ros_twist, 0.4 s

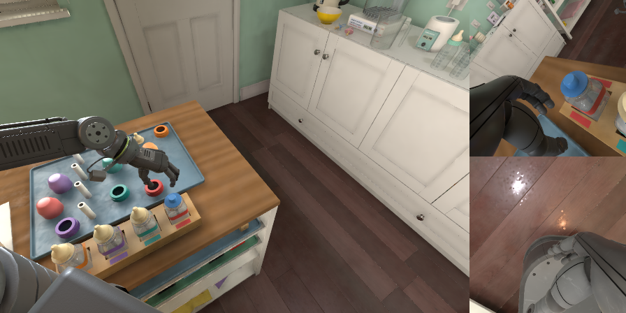R 181 -241 402, 47 68 -56, -40 -40 -83, 81, tips 13 -10 103, 18 89 104, 3 90 105, -11 90 102, -24 88 86. L 379 341 871, 0 1 -100, -50 87 0, 41, tips 13 -13 104, 20 -66 105, 5 -66 105, -8 -33 55, -17 -33 50. Base. Head 22 48. Camera 125 31 1366, 62 25 -74, 38 -93 0

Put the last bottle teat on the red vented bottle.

right_twist: {linear: {x: 0.001, y: 0.000, z: 0.000}, angular: {x: 0.00, y: 0.00, z: 0.00}}
right_gripper: {position: 0.081}
right_thumb: {thumb_x: 0.000, thumb_y: 0.000, thumb_z: 0.000}
right_index: {index_x: 0.000, index_y: 0.000, index_z: 0.000}
right_middle: {middle_x: 0.000, middle_y: 0.000, middle_z: 0.000}
right_ring: {ring_x: 0.000, ring_y: 0.000, ring_z: 0.000}
right_little: {little_x: 0.000, little_y: 0.000, little_z: 0.000}
left_twist: {linear: {x: 0.000, y: 0.001, z: 0.000}, angular: {x: 0.00, y: 0.00, z: 0.00}}
left_gripper: {position: 0.041}
left_thumb: {thumb_x: 0.000, thumb_y: 0.000, thumb_z: 0.000}
left_index: {index_x: 0.000, index_y: 0.000, index_z: 0.000}
left_middle: {middle_x: 0.000, middle_y: 0.000, middle_z: 0.000}
left_ring: {ring_x: 0.000, ring_y: 0.000, ring_z: 0.000}
left_little: {little_x: 0.000, little_y: 0.000, little_z: 0.000}
cmd_vel: {linear: {x: 0.020, y: 0.019}, angular: {z: -0.286}}
head: {pan: 0.00, tilt: 0.00}
